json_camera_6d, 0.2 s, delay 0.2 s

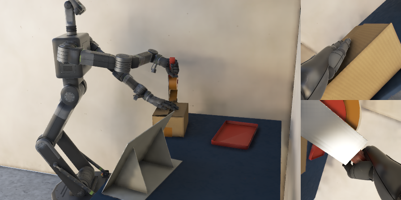R 152 -153 2140, 22 64 -73, 97 -6 24, 0, tips 38 66 101, 21 42 65, 5 40 65, -10 36 62, -22 34 59. L 81 99 2187, 36 93 9, -79 25 57, 29, tips 54 -105 74, 26 -143 98, 4 -153 102, -18 -144 99, -40 -123 85. Base. Camera 1592, -4 -95 -30
{"right": {"position": [0.152, -0.153, 2.140], "rotation": [-0.109, 0.764, 0.635, 0.968, -0.062, 0.241], "gripper": 0.000, "thumb": [0.038, 0.066, 0.101], "index": [0.021, 0.042, 0.065], "middle": [0.005, 0.040, 0.065], "ring": [-0.010, 0.036, 0.062], "little": [-0.022, 0.034, 0.059]}, "left": {"position": [0.081, 0.099, 2.187], "rotation": [-0.505, 0.271, -0.819, -0.786, 0.247, 0.567], "gripper": 0.029, "thumb": [0.054, -0.105, 0.074], "index": [0.026, -0.143, 0.098], "middle": [0.004, -0.153, 0.102], "ring": [-0.018, -0.144, 0.099], "little": [-0.040, -0.123, 0.085]}, "base": [0.000, 0.000, 0.000]}

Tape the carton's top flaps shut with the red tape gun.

{"right": {"position": [0.145, -0.134, 2.104], "rotation": [-0.104, 0.728, 0.678, 0.968, -0.082, 0.235], "gripper": 0.000, "thumb": [0.034, 0.072, 0.098], "index": [0.021, 0.045, 0.053], "middle": [0.005, 0.046, 0.057], "ring": [-0.011, 0.041, 0.050], "little": [-0.023, 0.039, 0.044]}, "left": {"position": [0.080, 0.106, 2.191], "rotation": [-0.500, 0.277, -0.821, -0.800, 0.216, 0.560], "gripper": 0.014, "thumb": [0.054, -0.105, 0.075], "index": [0.025, -0.142, 0.098], "middle": [0.005, -0.148, 0.108], "ring": [-0.017, -0.144, 0.098], "little": [-0.040, -0.123, 0.085]}, "base": [0.000, 0.000, 0.000]}
